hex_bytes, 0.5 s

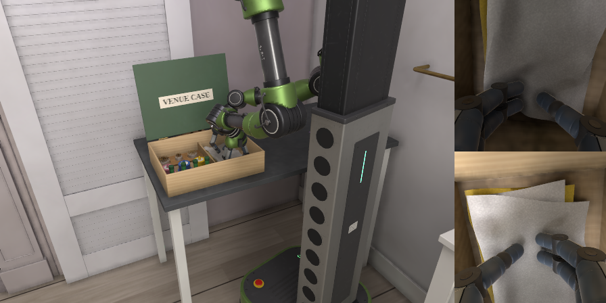R -50 684 1327, -4 100 8, 91 0 41, 14, tips 0 -16 146, 12 15 147, -12 15 147. L 8 683 1186, -3 100 4, 91 1 41, 14, tips 0 16 145, 12 -15 146, -12 -15 147. Base. Camera 715, -2 46 89, 100 4 0

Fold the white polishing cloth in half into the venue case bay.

7FA80281D800800800E458008037F380080080080080D8027FB8098207E57FC7FFE41800800800800800800800800800800800800
